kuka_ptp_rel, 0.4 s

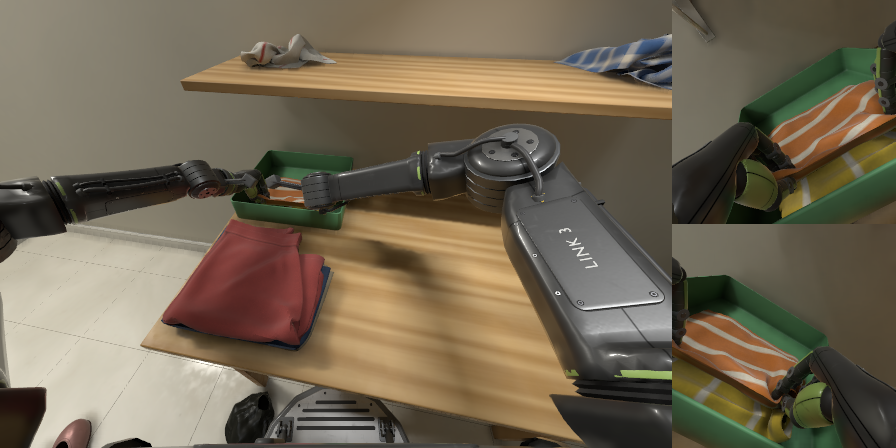R joints 101 3 -117 81 -131 62 -69, 608 55 44, 25 12 -96, 96 -16 23, 0, tips 8 49 120, 22 51 125, 5 69 124, -12 58 122, -28 60 110. L joints 100 48 -116 88 65 -25 53, 635 219 39, 19 -20 -96, -96 17 -22, 2, tips 15 -37 124, 21 -53 126, 4 -55 125, -13 -53 122, -29 -55 110. Torso joints 267. Base. Head 0 46. Camera 104 2 477, 69 0 -72, 0 -100 0

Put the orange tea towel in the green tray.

R: PTP_REL {A1 0.16, A2 0.19, A3 0.01, A4 0.73, A5 -0.12, A6 0.34, A7 0.39}
R: GRIP(30.7)
R: SET_thumb({thumb_x 0.2, thumb_y -14.4, thumb_z 1.4})
R: SET_index({index_x -1.4, index_y 11.7, index_z -0.8})
R: SET_middle({middle_x -1.0, middle_y 0.3, middle_z 0.4})
R: SET_ring({ring_x 0.0, ring_y 6.3, ring_z -0.1})
R: SET_little({little_x 1.4, little_y 4.7, little_z 0.1})
L: PTP_REL {A1 -0.02, A2 0.44, A3 0.16, A4 0.66, A5 -0.60, A6 -0.24, A7 0.43}
L: GRIP(28.7)
L: SET_thumb({thumb_x -0.1, thumb_y 12.6, thumb_z 2.7})
L: SET_index({index_x 0.2, index_y -10.2, index_z -0.1})
L: SET_middle({middle_x -0.1, middle_y -6.7, middle_z 0.2})
L: SET_ring({ring_x -0.1, ring_y -9.0, ring_z -0.1})
L: SET_little({little_x 0.8, little_y -5.9, little_z -0.8})
